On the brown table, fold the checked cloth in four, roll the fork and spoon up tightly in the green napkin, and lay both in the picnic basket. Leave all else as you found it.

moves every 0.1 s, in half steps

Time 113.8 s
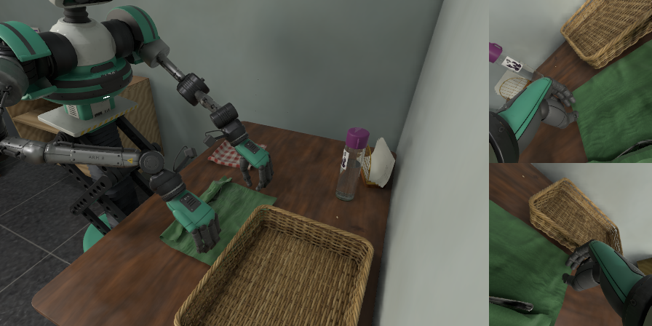C534 R470634371499600500586500449016t515532624i521562625m504562625r487563622l473565609e367564376 L502634423500600500414500551016t515469624i521437625m504438626r487438622l472435609e448591515

hold
hold
R497500499
hold
R500500500
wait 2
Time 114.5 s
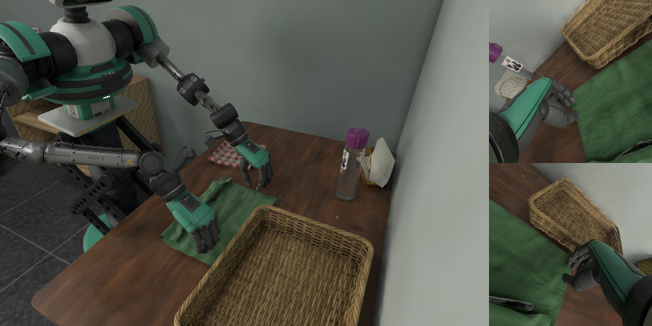C534 R470634371499600500586500449016t515532624i521562625m504562625r487563622l473565609e367564376 L502634423500600500414500551016t515469624i521437625m504438626r487438622l472435609e448591515

R486492507 L486492507
R471484517 L471484517
R451480527e456482484 L454480528
R439482534499500498500 L442484536
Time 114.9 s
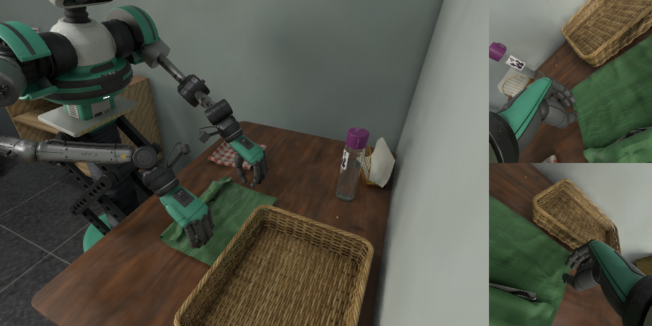C534 R465632374500600500586500449016t515532624i521562625m504562625r487563622l473565609e362562374 L497631426501600500414501551016t515469624i521437625m504438626r487438622l472435609e448595519

R433490536 L435494540501500502500
R432502535 L434502543
R436510533 L437510539e486524548
R443518529 L444516535
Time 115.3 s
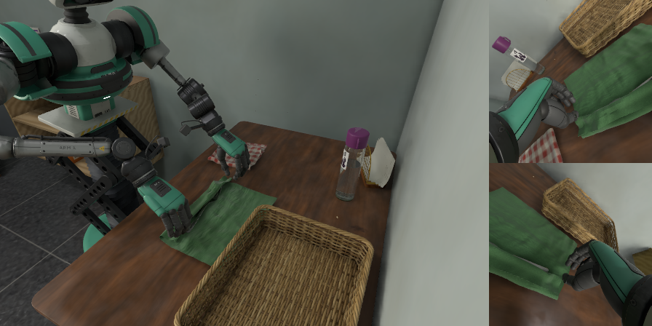C534 R451632382501600500586499449016t515532624i521562625m504562625r487563622l473565609e350561372 L483631434500600499414500551016t515469624i521437625m504438626r487438622l472435609e445601529

R461528520 L463528524
R480538510 L481538512
R495538503 L495538503
R501536502 L499536503
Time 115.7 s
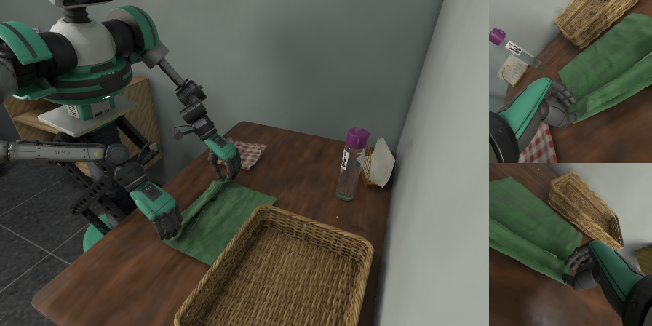C534 R445638385500600500586500449016t515532624i521562625m504562625r487563622l473565609e347562372 L478638438500600500414500551016t515469624i521437625m504438626r487438622l472435609e442604534

R500528500 L500530500
R500522500 L500524500
R500512500
hold
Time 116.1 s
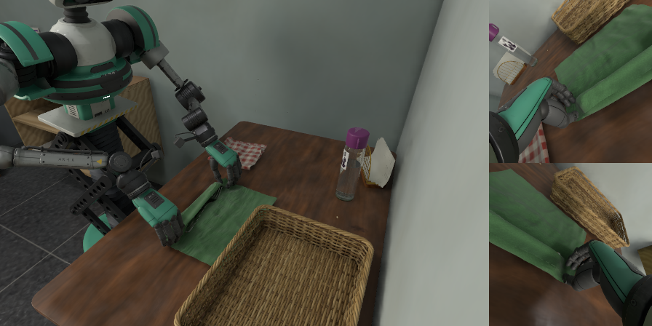C534 R446643385500600500586499449015t515532624i521562625m504562625r487563622l473565609e348564373 L478642438500600500414500551016t515469624i521438625m504438625r487438622l472435609e441605534

hold
Rt500499500
L498502501
R493504504 L491502505
R488504508 L485502510m499499500
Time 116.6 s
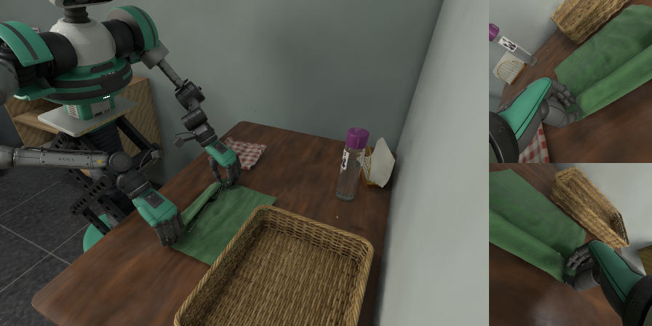C534 R446643385501600500586499449015t515532624i521562625m504562625r487563622l473565609e348564373 L478642438500600500414500551016t515469624i521438625m504438625r487438622l472435609e441605535

R480502513501498502500t499499501i500500501 L476502515500498500500
R475502513501496502500t499498501m500501500 L471502517
R473504514 L469502518502498499500
R475500513501498502500 L469500518
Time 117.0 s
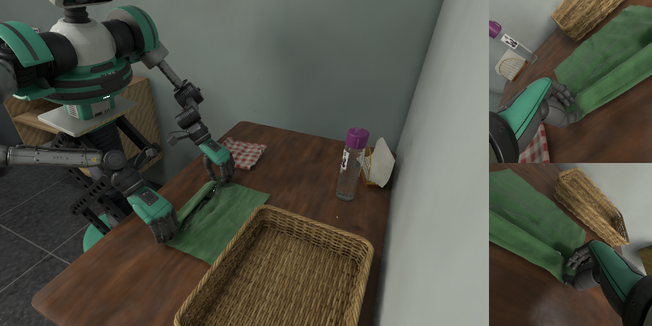C534 R441643387500600500587500450016t515531625i521562626m504563625r487563622l473565609e344564373 L472642441500600500414500550016t515468624i521438625m503438625r487438622l472435609e439607538

R479484511501498502500 L478482514500498500500m501499500
R489464505i500500499 L488462508e510494502
R504446498t500500499e494476496 L504444498m501500500e519486488
R518442491 L517442489m500501500e520482478
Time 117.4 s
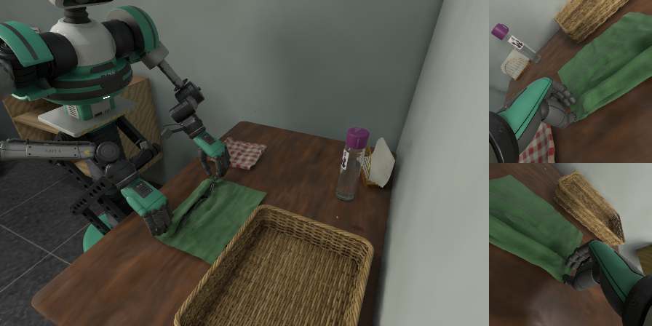C534 R439636388500600500587500451017t515530625i521562625m504563625r487563622l473565609e341561372 L469636443500600500413500549017t515469624i521438625m504437625r487438622l472435609e440607539

R543456478t500501500 L539456475501500502500e522478464
R564478467m500499500 L563478465e523474457
R577490461 L575490457e523472452
R580494459 L578494455
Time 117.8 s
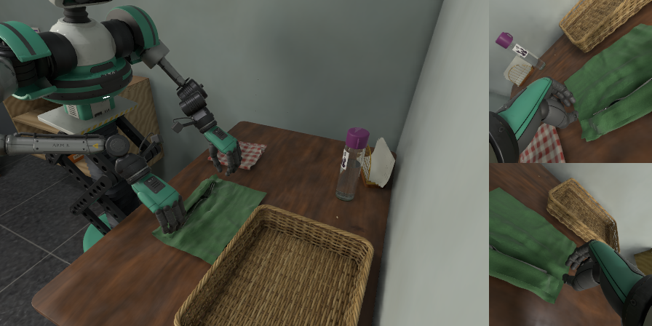C534 R448631384499600500587501451016t515531625i521562625m504562625r487563622l473565609e349560372 L478630438500600501413499549016t515469624i521438625m504438625r487438622l472435609e445601530

R577496458 L578496455
R577494461 L576496454
R566494466 L566496462
R552498474 L551496472
